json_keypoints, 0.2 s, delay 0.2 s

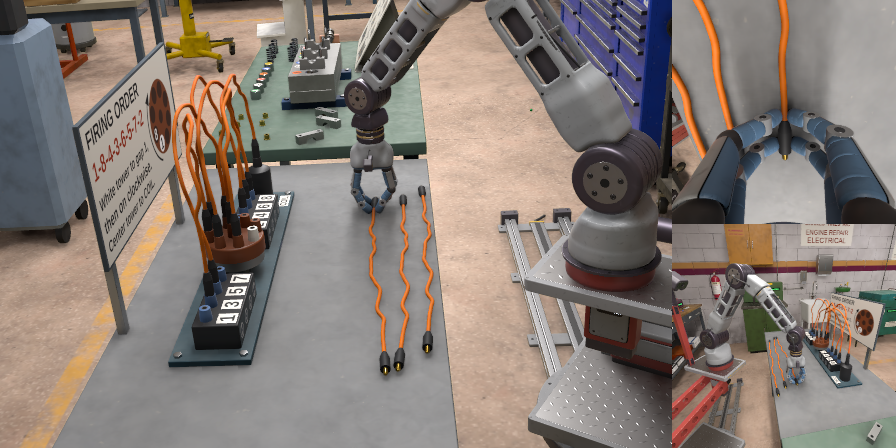R 302 -526 16, -1 0 -100, 49 -87 0, 4, tips 19 -9 148, 18 11 148, -18 15 147, -18 -13 146. Base. Camera 1684 408 773, -72 -54 -43, -57 82 -8
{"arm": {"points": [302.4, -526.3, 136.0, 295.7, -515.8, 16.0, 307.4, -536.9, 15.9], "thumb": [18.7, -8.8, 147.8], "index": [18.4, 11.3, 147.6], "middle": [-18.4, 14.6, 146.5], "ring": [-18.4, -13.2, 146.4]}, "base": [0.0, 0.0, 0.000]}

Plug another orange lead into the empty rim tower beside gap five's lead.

{"arm": {"points": [305.6, -524.9, 140.5, 299.2, -517.7, 20.5, 308.9, -535.1, 20.6], "thumb": [18.7, 19.0, 130.9], "index": [18.4, -26.7, 122.8], "middle": [-18.4, -22.0, 124.6], "ring": [-18.4, 22.8, 124.5]}, "base": [-0.2, -0.1, 0.000]}
